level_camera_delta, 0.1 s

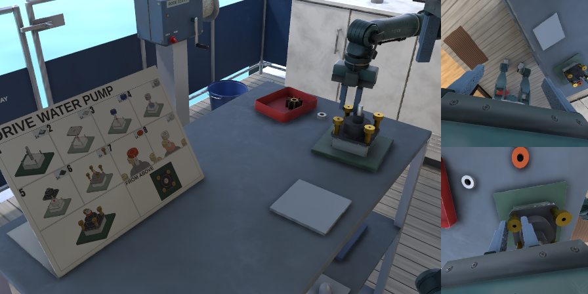R 363 547 1100, -1 100 0, 88 1 -47, 26. L 335 242 614, 0 100 0, -9 0 100, 110. Base. Camera 1510, 0 53 85, 100 -1 0

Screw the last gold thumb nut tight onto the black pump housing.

R501500499500450500512 B500500500
